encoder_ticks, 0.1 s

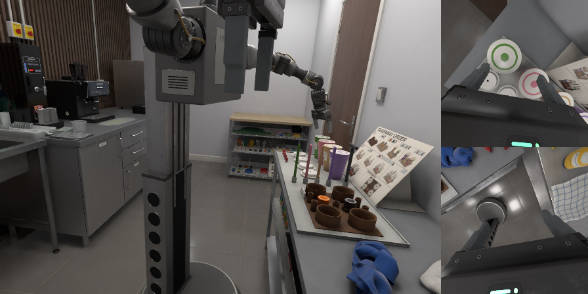R joints -9 125 11 117 -73 30 128, 371 -512 461, 0 0 -100, 0 -100 0, 110. L joints 97 75 -123 71 -50 -4 -48, 478 740 207, 26 24 -93, 69 -73 0, 100. Torso joints 902. Base. Camera 462 -822 463, -37 89 -27, 92 39 5
1946,3466,2170,3376,1219,2390,3499,110,3147,2899,649,2853,1485,2005,1501,100,902,0,0,2048

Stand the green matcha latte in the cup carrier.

1946,3466,2169,3376,1219,2389,3498,110,3112,2898,648,2792,1529,2037,1477,100,902,0,0,2048
